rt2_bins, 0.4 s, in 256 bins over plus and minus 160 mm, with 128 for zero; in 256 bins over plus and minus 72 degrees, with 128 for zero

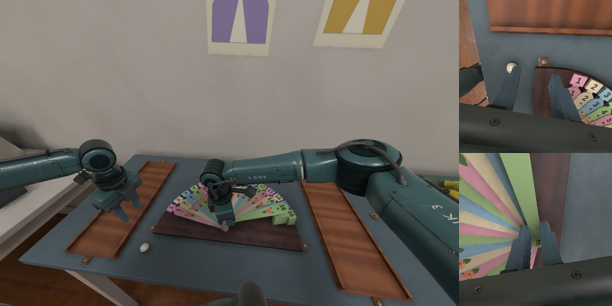R 412 44 70, 5 -18 -98, -96 -26 0, 14. L 370 343 125, 0 0 -100, 98 -20 0, 38. Base. Camera 117 10 535, 82 10 -56, 11 -99 0

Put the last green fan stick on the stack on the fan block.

0 128 127 125 138 131 128 255 128 128 128 128 128 128 168 128 128 128
